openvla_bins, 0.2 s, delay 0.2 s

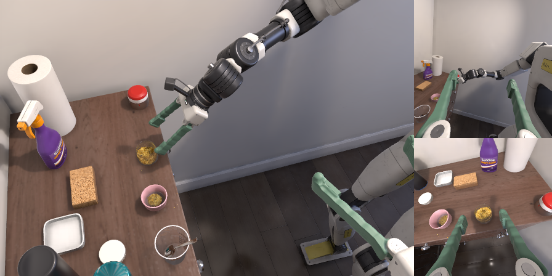R -132 -6 1020, -69 56 47, -24 -78 58, 82. L 214 37 497, -32 -72 62, 93 -35 8, 124. Camera 905, 0 -60 -80

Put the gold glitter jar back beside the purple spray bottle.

119 137 137 129 128 128 169 128 128 128 128 128 128 255
